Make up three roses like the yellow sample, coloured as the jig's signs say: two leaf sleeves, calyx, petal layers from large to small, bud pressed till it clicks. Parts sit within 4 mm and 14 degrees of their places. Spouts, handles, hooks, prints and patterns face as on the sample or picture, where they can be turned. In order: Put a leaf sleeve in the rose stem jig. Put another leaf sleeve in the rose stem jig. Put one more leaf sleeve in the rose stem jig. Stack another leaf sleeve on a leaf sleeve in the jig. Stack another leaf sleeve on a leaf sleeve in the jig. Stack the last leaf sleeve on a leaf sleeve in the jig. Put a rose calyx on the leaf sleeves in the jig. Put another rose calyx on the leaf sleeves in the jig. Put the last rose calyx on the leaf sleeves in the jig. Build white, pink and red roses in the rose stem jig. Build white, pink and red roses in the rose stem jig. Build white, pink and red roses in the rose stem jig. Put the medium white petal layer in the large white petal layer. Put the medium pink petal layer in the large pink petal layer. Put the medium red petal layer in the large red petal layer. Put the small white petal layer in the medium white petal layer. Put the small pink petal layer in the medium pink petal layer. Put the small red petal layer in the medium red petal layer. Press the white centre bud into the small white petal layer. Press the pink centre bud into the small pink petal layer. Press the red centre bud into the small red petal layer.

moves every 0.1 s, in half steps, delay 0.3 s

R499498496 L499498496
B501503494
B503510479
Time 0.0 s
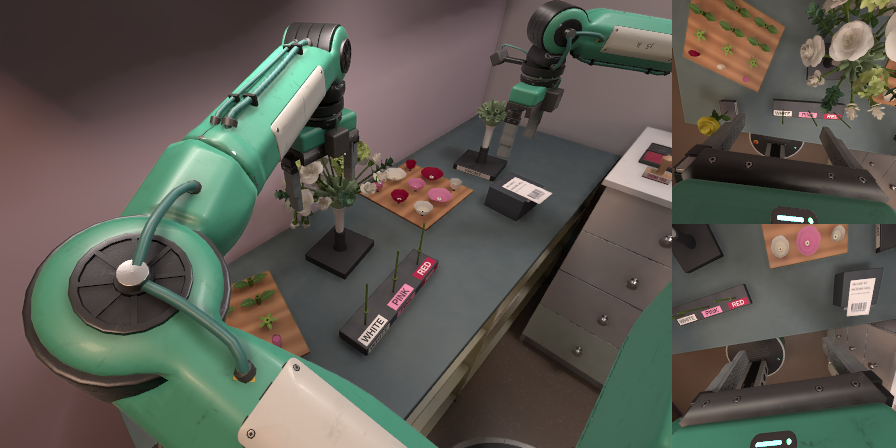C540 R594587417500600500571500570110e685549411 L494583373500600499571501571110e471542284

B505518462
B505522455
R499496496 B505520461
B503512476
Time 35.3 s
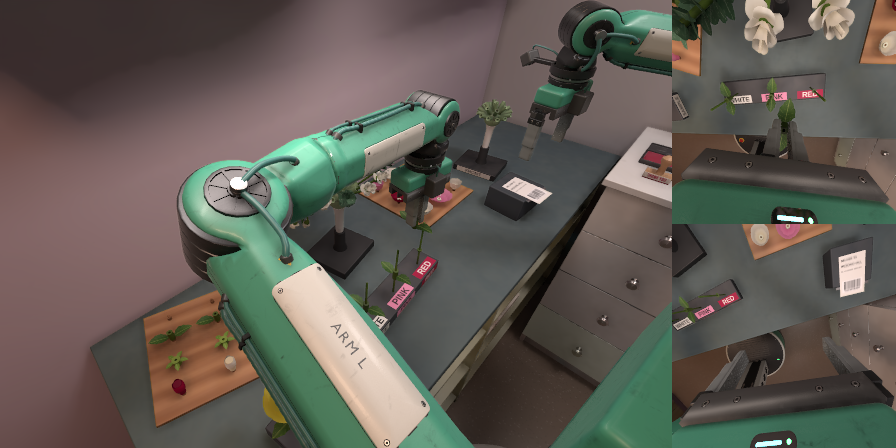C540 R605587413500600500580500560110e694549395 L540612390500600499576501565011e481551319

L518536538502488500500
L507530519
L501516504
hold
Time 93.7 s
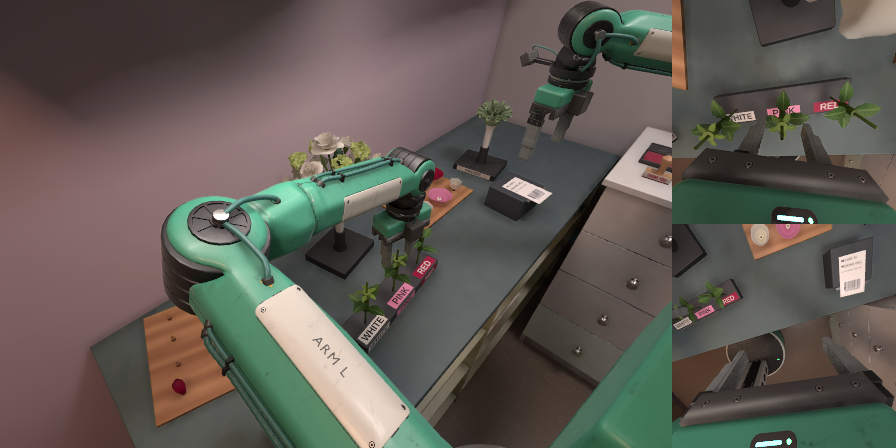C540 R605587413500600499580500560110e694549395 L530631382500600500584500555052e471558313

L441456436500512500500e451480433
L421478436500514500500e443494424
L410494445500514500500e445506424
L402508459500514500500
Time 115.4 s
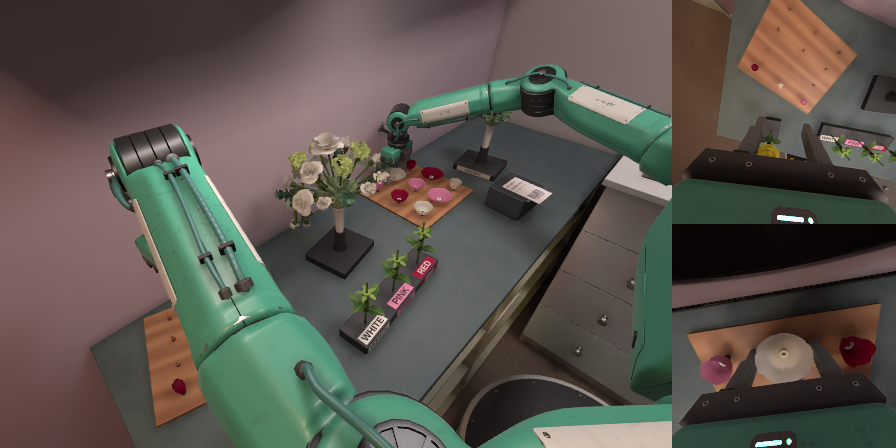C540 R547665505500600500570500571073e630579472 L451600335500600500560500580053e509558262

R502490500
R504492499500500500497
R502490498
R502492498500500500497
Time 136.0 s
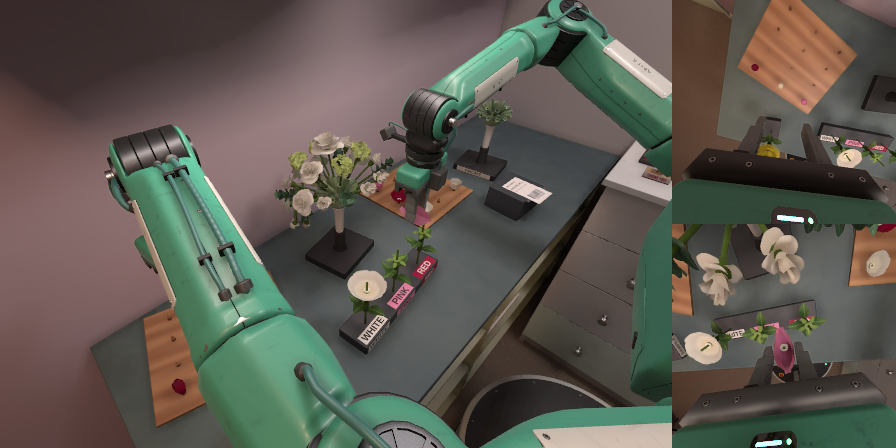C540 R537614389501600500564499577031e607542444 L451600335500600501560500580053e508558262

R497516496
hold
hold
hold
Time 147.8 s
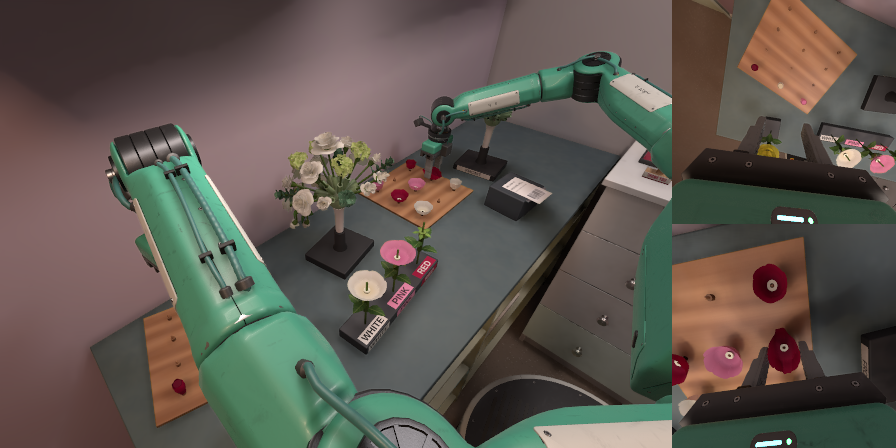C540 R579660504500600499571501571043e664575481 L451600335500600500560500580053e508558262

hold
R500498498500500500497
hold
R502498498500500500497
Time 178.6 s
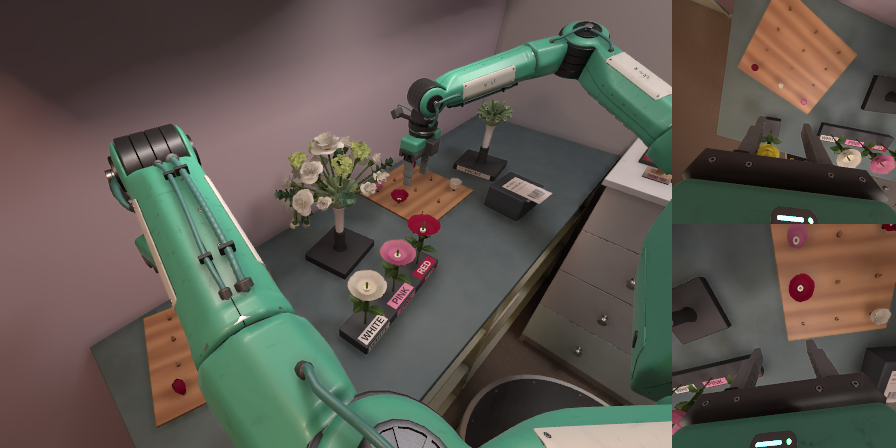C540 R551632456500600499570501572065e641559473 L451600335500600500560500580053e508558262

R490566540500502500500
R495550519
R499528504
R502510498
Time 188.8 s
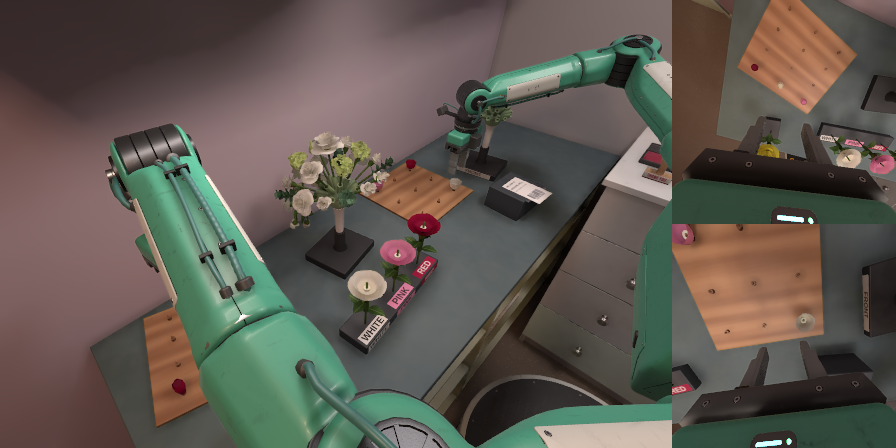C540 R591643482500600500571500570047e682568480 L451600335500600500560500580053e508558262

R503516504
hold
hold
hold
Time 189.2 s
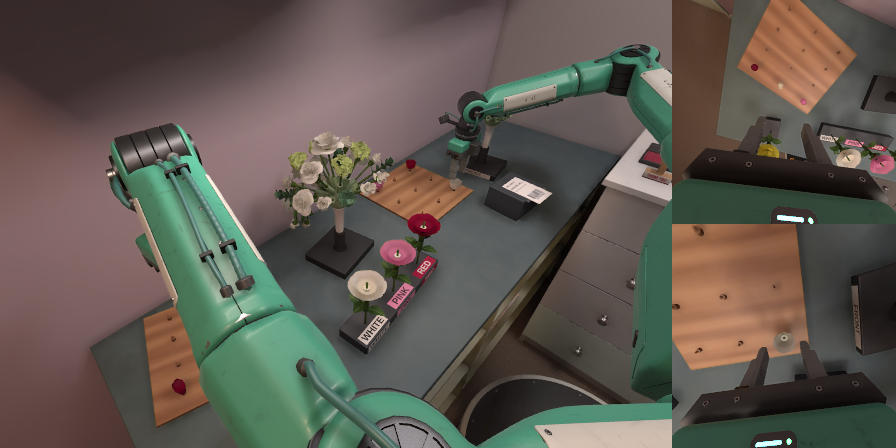C540 R594653489500600499572500570047e683571480 L451600335500600500560500580053e508558262

R502498498
R501498496
hold
R499498496
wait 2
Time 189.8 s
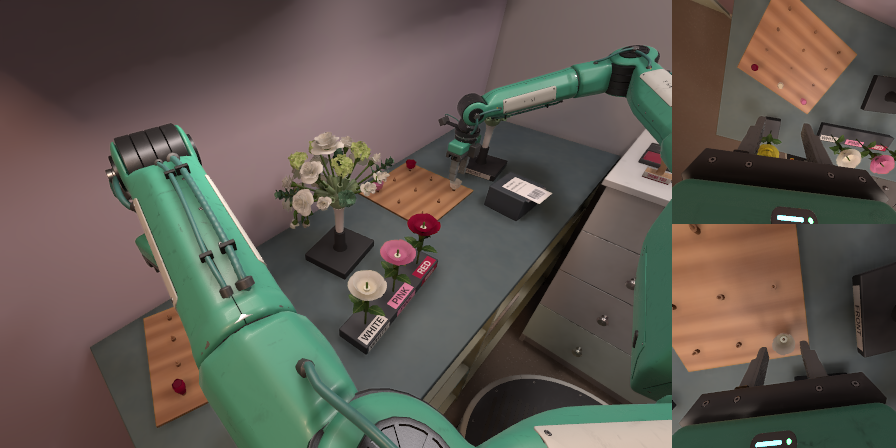C540 R594653488500600500572500570047e683571480 L451600335500600500560500580053e508558262

hold
R502510500
R502524502502500500500
R502528500
R502524498
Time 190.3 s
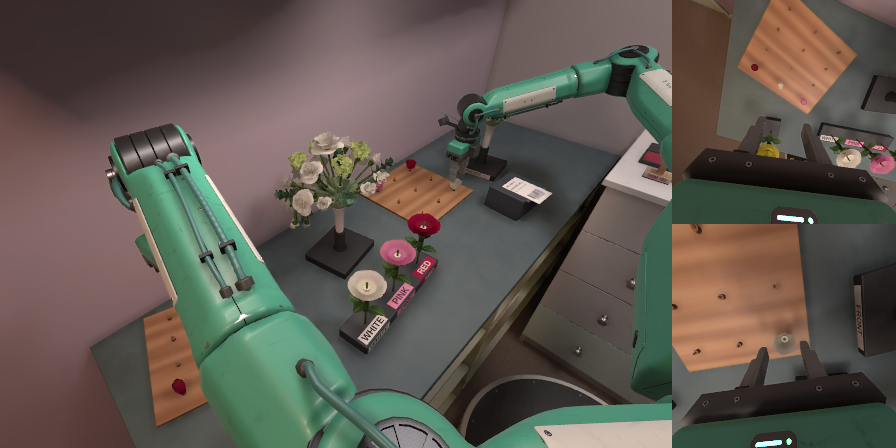C540 R594653488500600500572500570047e683572480 L451600335500600500560500580053e508558262

R502514498
hold
hold
R500498500500500500485
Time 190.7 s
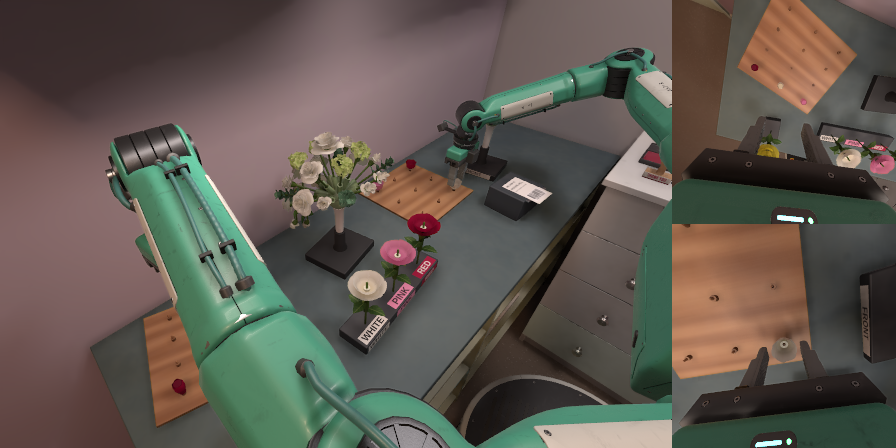C540 R594659488500600501572499570047e682573480 L451600335500600500560500580053e508558262

hold
hold
hold
R502496498
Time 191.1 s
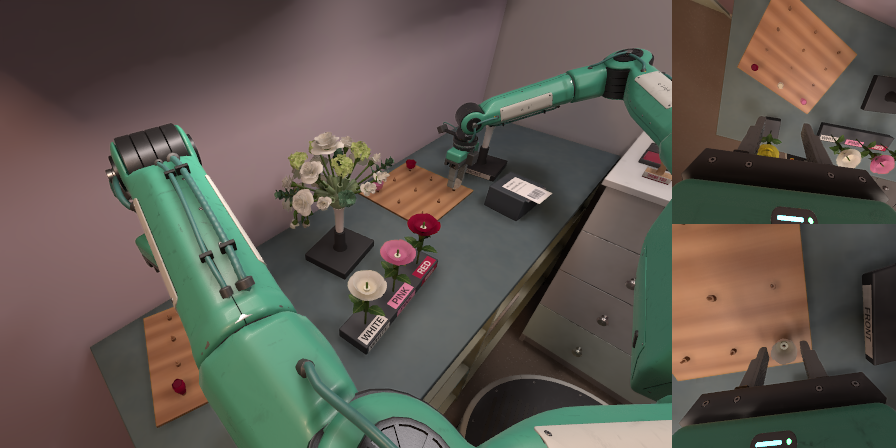C540 R594659488500600500572499570036e681573480 L451600335500600500560500580053e508558262

R502478498
R502454498
R496430488
R490416475
R481412456500498500500
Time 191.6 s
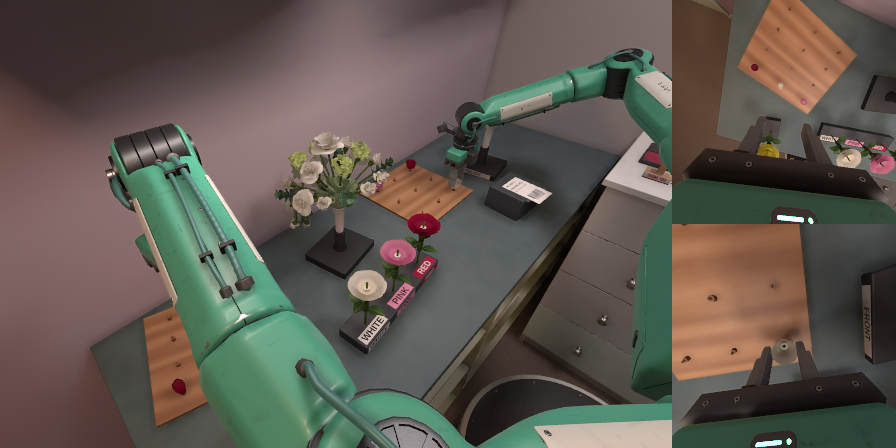C540 R594656488500600501572499570035e683572480 L451600335500600500560500580053e508558262

R470416438e473464496
R461426423500498500500e461460496
R458436415500498500500e451462496
R458444412500498500500e446464494
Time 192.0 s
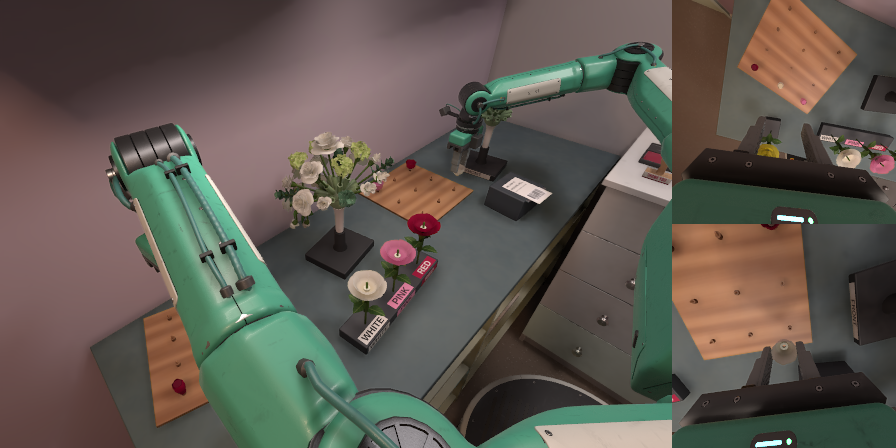C540 R591639482500600501571500570035e682567479 L451600335500600500560500580053e508558262

R455452408498498500500e438464492
R452458404498496500500e431464489
R450462405e425466486
R450466403500498500500e422468482
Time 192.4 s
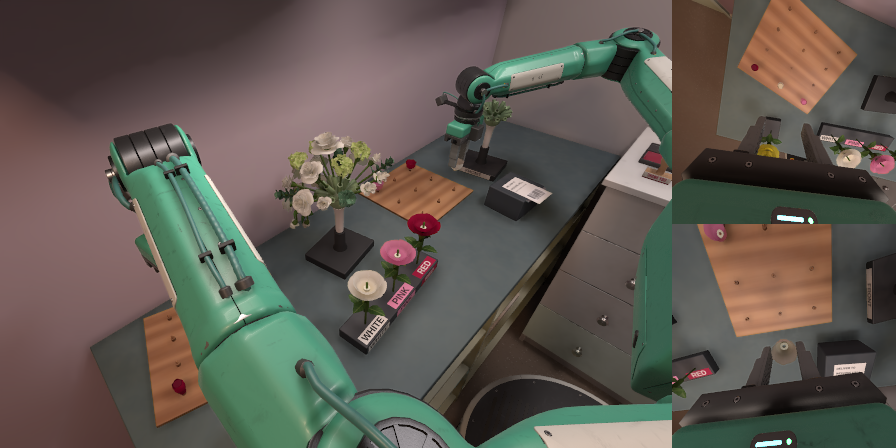C540 R581626464500600501570499571035e671558478 L451600335500600500560500580053e508558262

R450470403500498500500e417468477
R450474403e417470473
R448476403498498500500e414472469
R446478403e411476463
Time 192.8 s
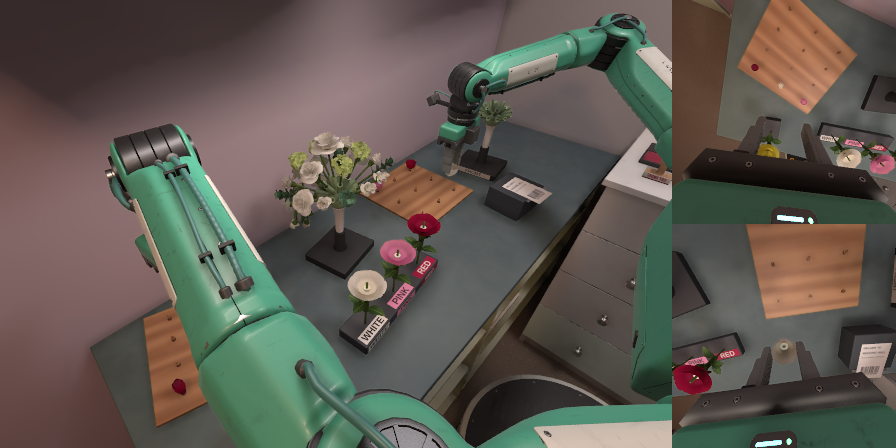C540 R570618443500600501569499573035e655551474 L451600335500600500560500580053e508558262

R446482403500496500500e410478458
R444486404e412480453
R445486406500498502500e413484449
R443488406498498502500e414490445
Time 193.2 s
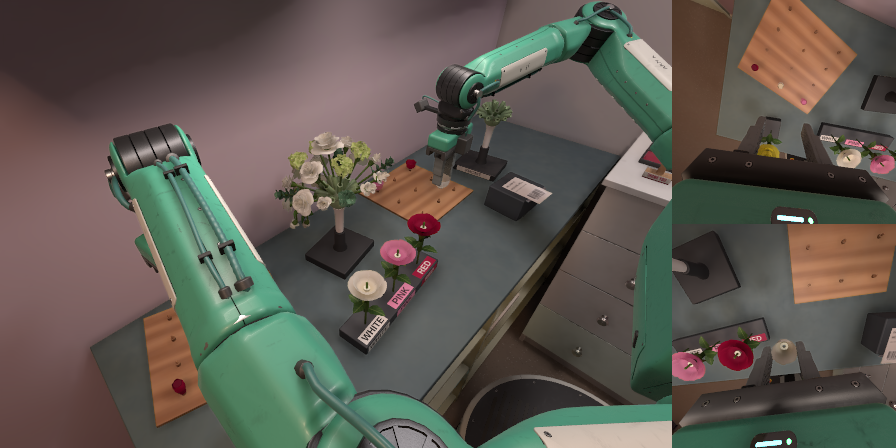C540 R559614422501600501568499574035e637544466 L451600335500600500560500580053e508558262

R443492406e415494439
R441494406500498500500e415498435
R439494406500496502500e416502430
R435498409e422506427
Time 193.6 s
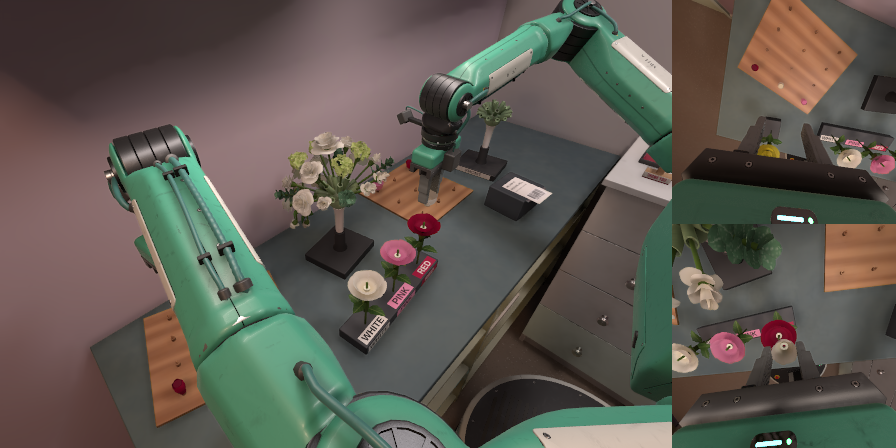C540 R546611402500600501566499575035e618541453 L451600335500600500560500580053e508558262

R435502411498498502500e423512423
R434508413500498500500e426518419
R432514418500496500500e430524416
R436522427
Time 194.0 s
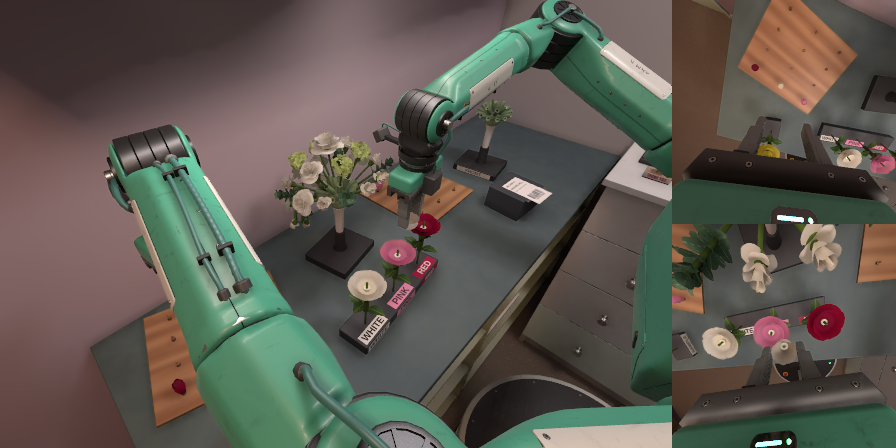C540 R532611382500600501565499576035e601541437 L451600335500600500560500580053e508558262

R444526440
R463528461
R483526480
R495516497
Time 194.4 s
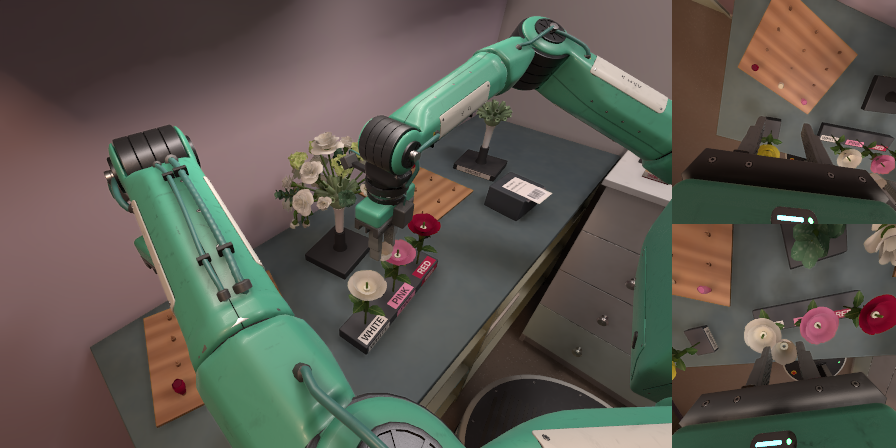C540 R518615364501600501563499577035e588547420 L451600335500600501560500580053e508558262

hold
R502498502
hold
hold
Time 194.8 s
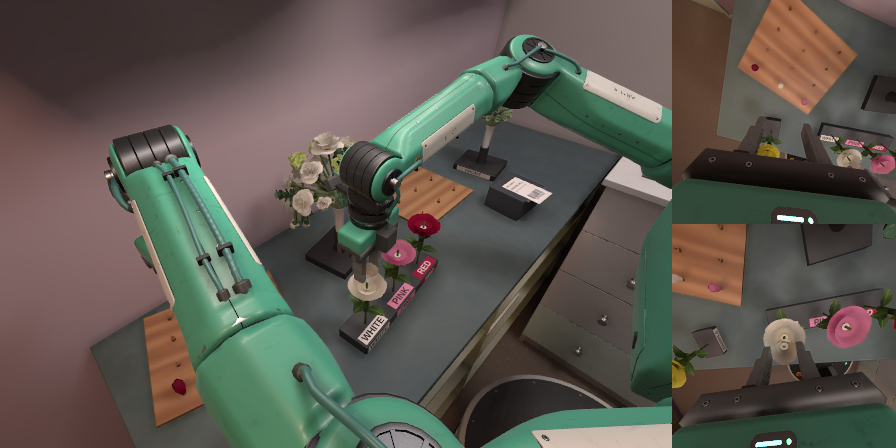C540 R513620360500600501563499577035e586550417 L451600335500600500560500580053e508558262

hold
R505498503
hold
R505498503
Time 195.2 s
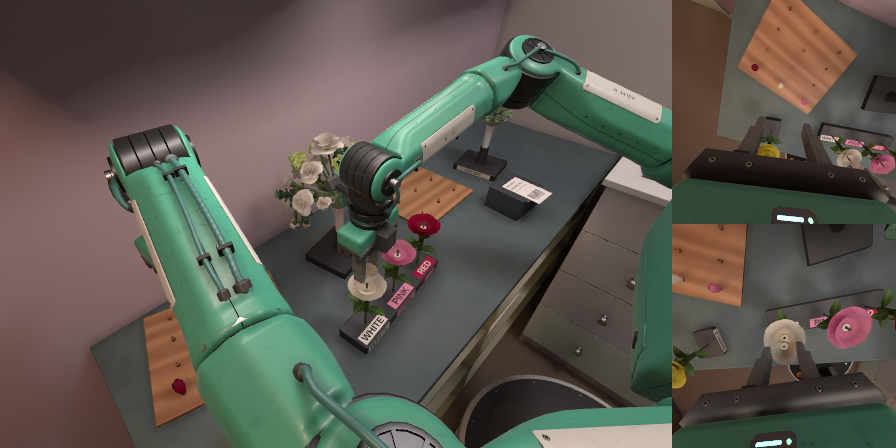C540 R513619360500600501563499577035e586550417 L451600335500600501560500580053e508558262

hold
hold
hold
R502500500
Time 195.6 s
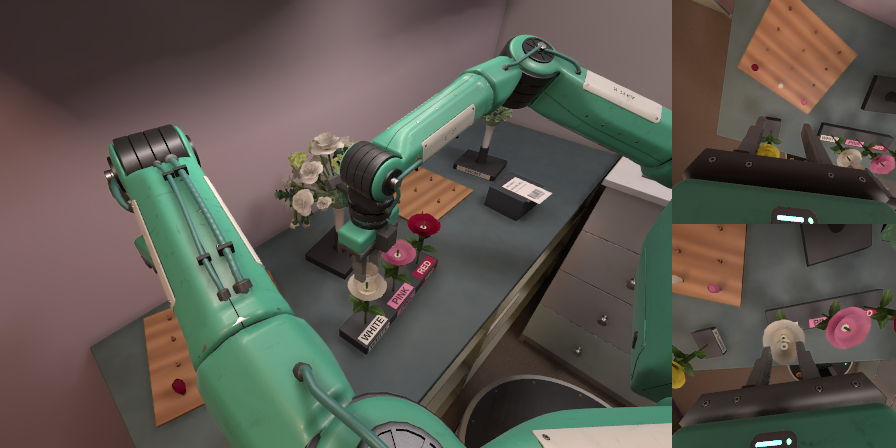C540 R514619361500600501563499577035e586550418 L451600335500600501560500580053e508558262

R502504498498500502500
R502508498
R502508500
R502508502
R502508502
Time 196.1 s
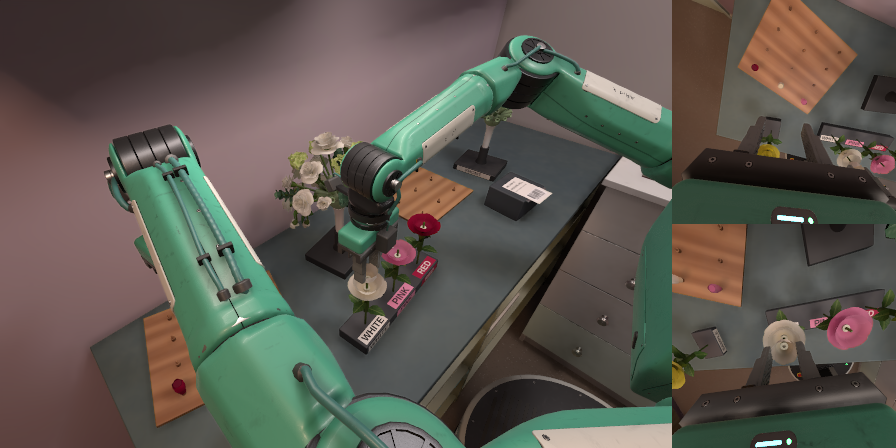C540 R513621361499600500563500577035e586550418 L451600335500600501560500580053e508558262

R504508499
R504508499
R502508500
R502510502
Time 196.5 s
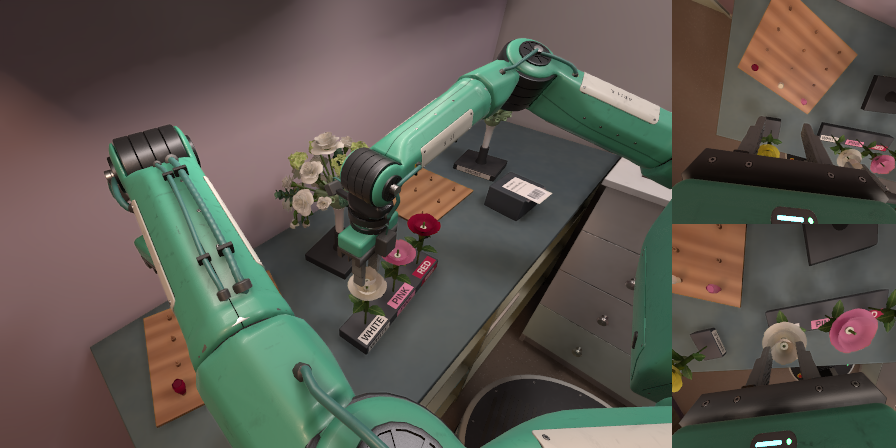C540 R513623361500600500563500577035e585552418 L451600335500600501560500580053e508558262

hold
R504502501
hold
R502498500
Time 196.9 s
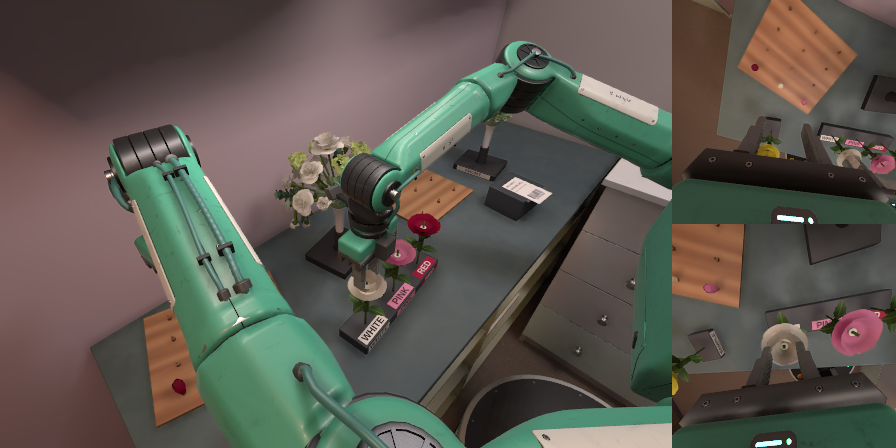C540 R513625361500600500563500577035e585553418 L451600335500600501560500580053e508558262

hold
R502498500500498500512
hold
hold
hold
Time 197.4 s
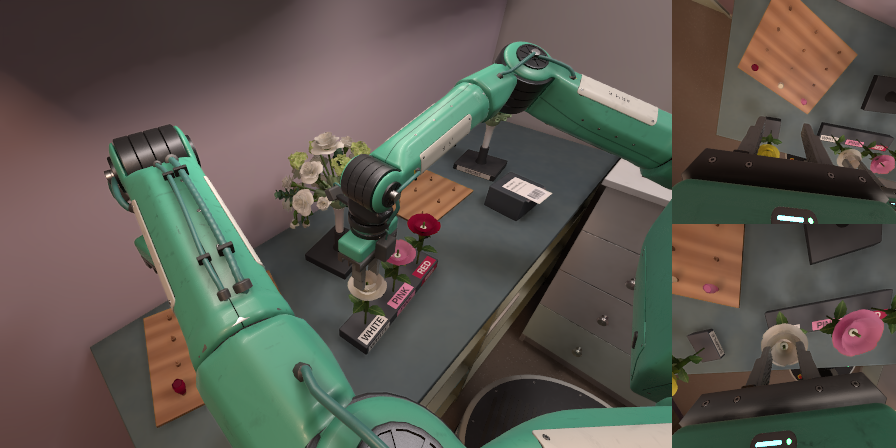C540 R513625361500600500563500577037e585553418 L451600335500600501560500580053e508558262

R507486503
R513464506
R532452523
R558456547500502500500e543462554
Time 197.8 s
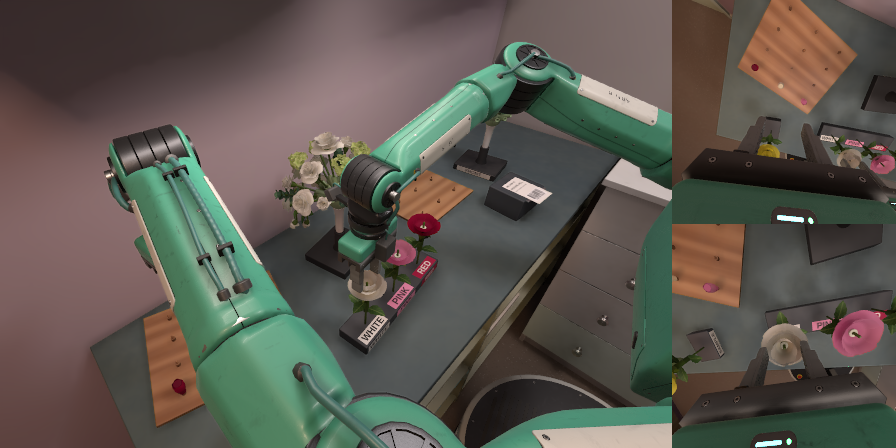C540 R513624361500600500563500578047e585552418 L451600335500600501560500580053e508558262

R575468567e558464574
R581478576500502500500e563476581
R578490583500502500500e567486580
R572496586500504498500e569492576
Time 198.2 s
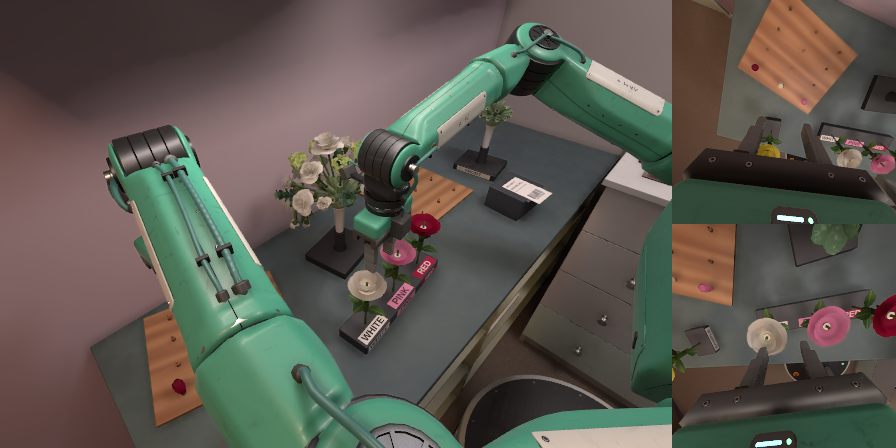C540 R524616369499600500563501577047e594544429 L451600335500600501560500580053e508558262

R567500591e568500572
R561502594500502498500e570506570
R556506598500502500500e571512566
R548510600500502500500e571516562
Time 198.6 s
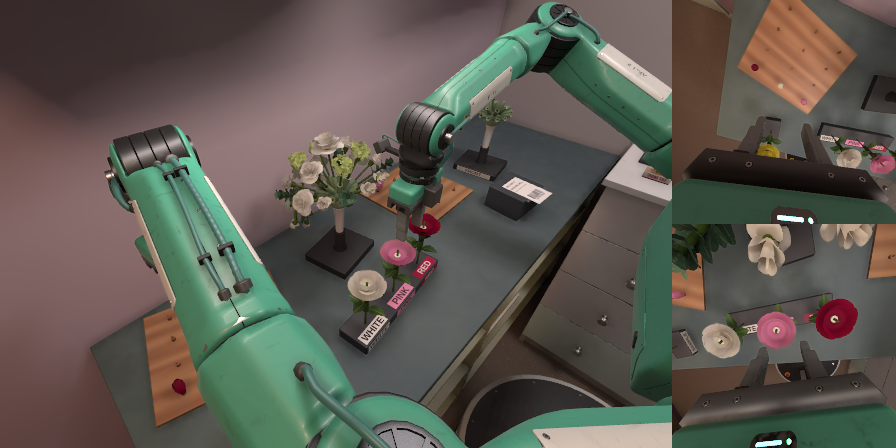C540 R539615388499600500565501576047e610542446 L451600335500600501560500580053e508558262

R543512603
R535514604500504498500
R525518605
R519520606502502500500e548524533
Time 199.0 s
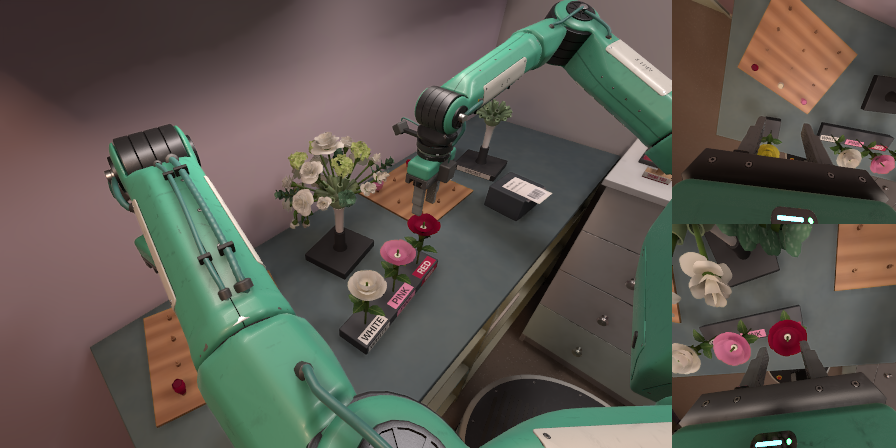C540 R549617409499600499566501575047e626545460 L451600335500600501560500580053e508558262

R511522608502502500500e541522526
R503522607e530528524
R495526606500504500500e517532520
R488530603e506530513
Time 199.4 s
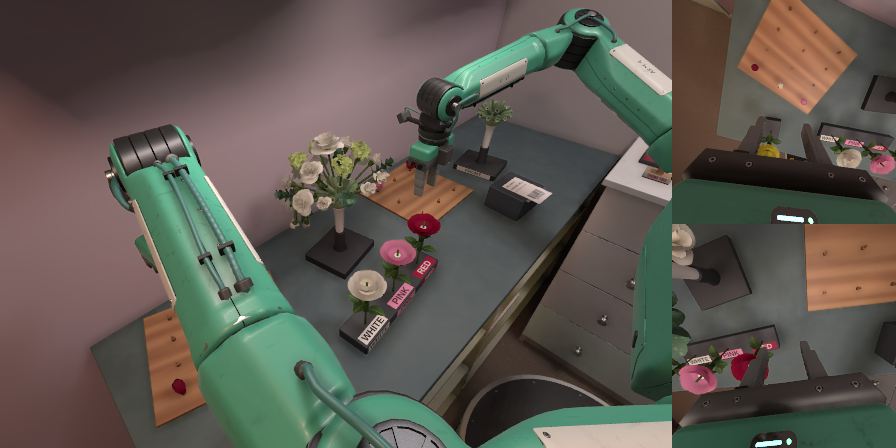C540 R553621432500600500567501574047e637550468 L451600335500600500560500580053e508558262

R480532602
R473532599502502500500
R467534596
R462538591502502502500
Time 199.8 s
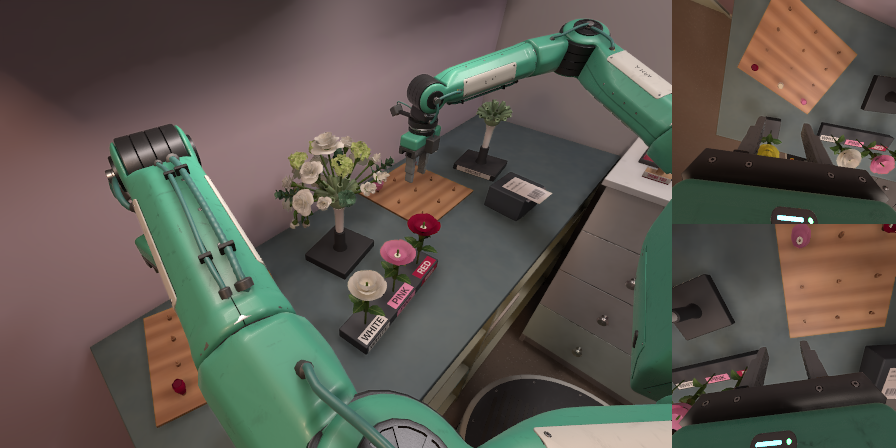C540 R550628455500600499569501573047e640557472 L451600335500600500560500580053e508558262

R455544586500504502500
R450548583
R453554572502502502500e429542477
R456558558e433546474
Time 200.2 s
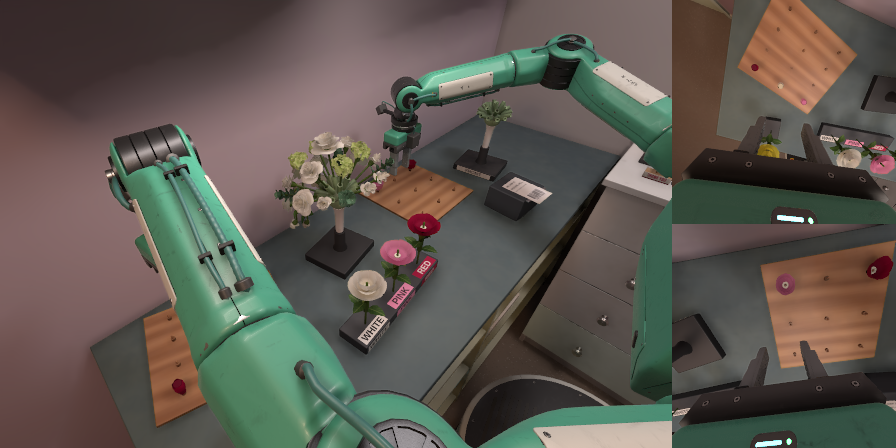C540 R542637475500600499570500571047e633565471 L451600335500600500560500580053e508558262

R467552538
R483542519
R493524507
R498508500
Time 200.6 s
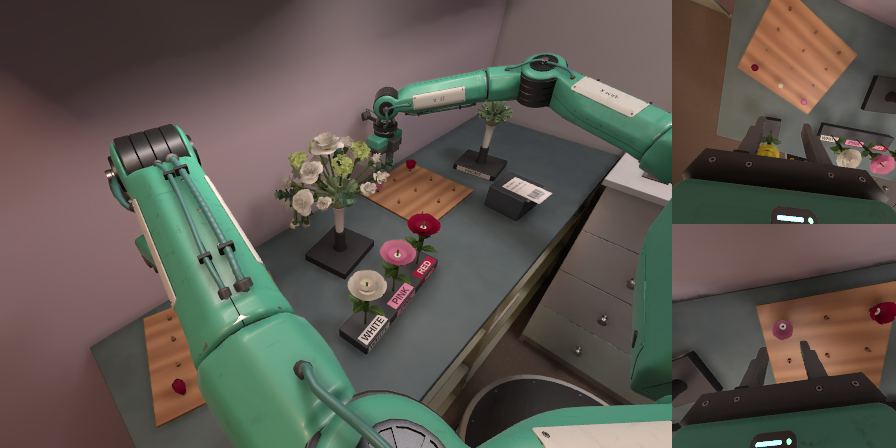C540 R533649488501600499571500571047e622574467 L451600335500600500560500580053e508558262

hold
hold
hold
hold
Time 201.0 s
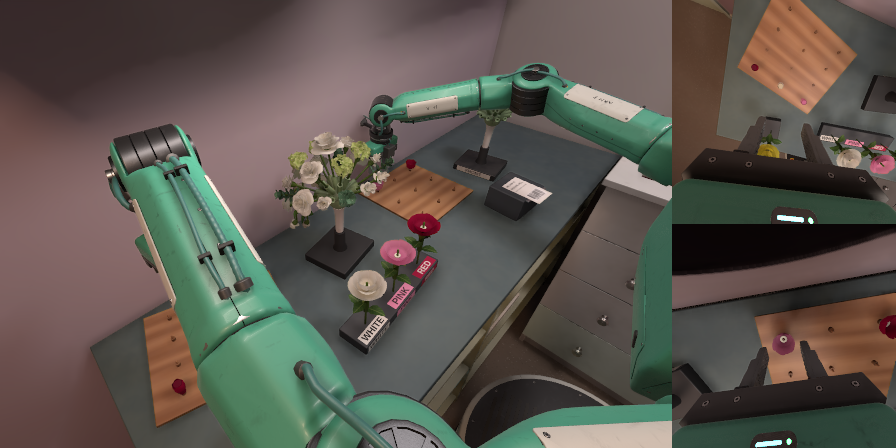C540 R532652489500600500571500571047e620576467 L451600335500600500560500580053e508558262

hold
R502498498
hold
R502498498
R502498498
hold
R502500500
R502512500500502500500
R504526499
R504530499
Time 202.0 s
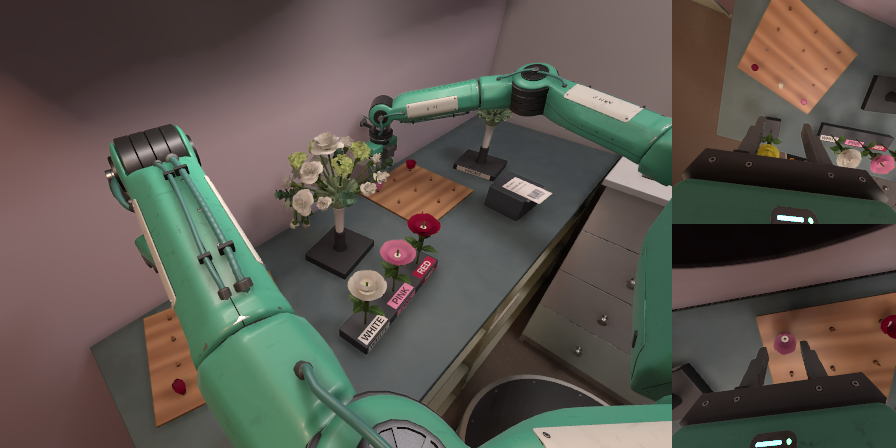C540 R531652489500600500571500571047e620576466 L451600335500600500560500580053e508558262

R502524500
R502514500
R502504500
hold
